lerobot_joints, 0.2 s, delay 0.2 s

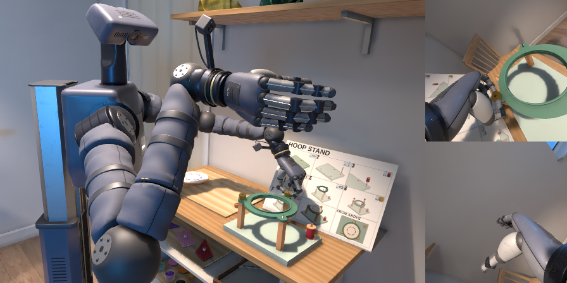R joints 33 66 15 142 14 -108 135, 428 -469 555, 99 -13 0, -13 -99 -7, 96, tips 15 -12 123, 21 106 124, 4 106 125, -13 107 122, -28 104 102. L joints 70 31 -75 80 82 -55 -15, 617 70 131, 0 0 -100, -52 86 0, 10, tips 21 -29 107, 18 -63 109, 6 -45 63, -10 -43 56, -22 -42 51. Torso joints 718. Base. Camera 227 -932 600, 11 96 -26, 99 -10 4
{"right_j1.pos": 33.1, "right_j2.pos": 65.5, "right_j3.pos": 14.6, "right_j4.pos": 141.7, "right_j5.pos": 14.2, "right_j6.pos": -108.0, "right_j7.pos": 135.1, "right_grip.pos": 100, "right_thumb_x.pos": 14.9, "right_thumb_y.pos": -12.0, "right_thumb_z.pos": 123.1, "right_index_x.pos": 21.1, "right_index_y.pos": 105.7, "right_index_z.pos": 124.2, "right_middle_x.pos": 3.9, "right_middle_y.pos": 106.4, "right_middle_z.pos": 125.3, "right_ring_x.pos": -12.6, "right_ring_y.pos": 106.7, "right_ring_z.pos": 121.6, "right_little_x.pos": -28.2, "right_little_y.pos": 104.4, "right_little_z.pos": 102.2, "left_j1.pos": 70.3, "left_j2.pos": 31.1, "left_j3.pos": -74.9, "left_j4.pos": 79.9, "left_j5.pos": 81.8, "left_j6.pos": -55.3, "left_j7.pos": -15.4, "left_grip.pos": 11, "left_thumb_x.pos": 20.7, "left_thumb_y.pos": -29.0, "left_thumb_z.pos": 106.8, "left_index_x.pos": 18.4, "left_index_y.pos": -63.3, "left_index_z.pos": 108.6, "left_middle_x.pos": 6.2, "left_middle_y.pos": -45.3, "left_middle_z.pos": 62.8, "left_ring_x.pos": -10.1, "left_ring_y.pos": -42.7, "left_ring_z.pos": 55.8, "left_little_x.pos": -21.9, "left_little_y.pos": -42.1, "left_little_z.pos": 50.8, "t1.pos": 717.6, "forward.pos": 0.0, "left.pos": 0.0, "turn_left.pos": 0.0}

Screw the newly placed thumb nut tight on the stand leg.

{"right_j1.pos": 33.1, "right_j2.pos": 65.5, "right_j3.pos": 14.6, "right_j4.pos": 141.7, "right_j5.pos": 14.2, "right_j6.pos": -107.9, "right_j7.pos": 135.1, "right_grip.pos": 100, "right_thumb_x.pos": 14.9, "right_thumb_y.pos": -12.0, "right_thumb_z.pos": 123.1, "right_index_x.pos": 21.1, "right_index_y.pos": 105.6, "right_index_z.pos": 124.3, "right_middle_x.pos": 3.9, "right_middle_y.pos": 106.3, "right_middle_z.pos": 125.3, "right_ring_x.pos": -12.6, "right_ring_y.pos": 106.7, "right_ring_z.pos": 121.6, "right_little_x.pos": -28.2, "right_little_y.pos": 104.3, "right_little_z.pos": 102.2, "left_j1.pos": 69.9, "left_j2.pos": 29.8, "left_j3.pos": -73.7, "left_j4.pos": 76.5, "left_j5.pos": 87.3, "left_j6.pos": -57.5, "left_j7.pos": -26.3, "left_grip.pos": 0, "left_thumb_x.pos": 19.0, "left_thumb_y.pos": -48.8, "left_thumb_z.pos": 96.5, "left_index_x.pos": 21.6, "left_index_y.pos": -42.5, "left_index_z.pos": 96.1, "left_middle_x.pos": 6.2, "left_middle_y.pos": -45.0, "left_middle_z.pos": 63.4, "left_ring_x.pos": -10.1, "left_ring_y.pos": -43.7, "left_ring_z.pos": 55.3, "left_little_x.pos": -21.5, "left_little_y.pos": -42.1, "left_little_z.pos": 50.7, "t1.pos": 717.5, "forward.pos": 0.0, "left.pos": 0.0, "turn_left.pos": 0.0}
